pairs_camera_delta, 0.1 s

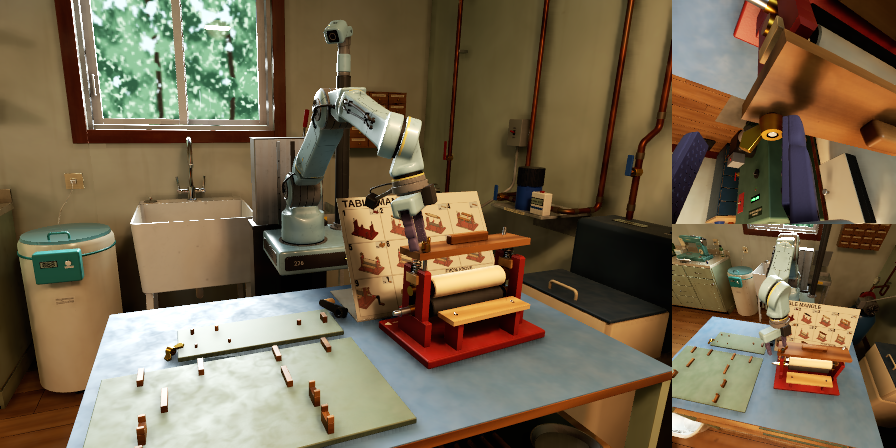R 165 24 832, 24 96 12, 40 -22 89, 56. Base. Camera 454, 1 -97 -23

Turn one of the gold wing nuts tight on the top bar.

position x=+22 y=+4 z=-9 rotation rx=+0.2 ry=-0.1 rz=-0.1 | base forward=+0 left=+0 turn_left=+0.0
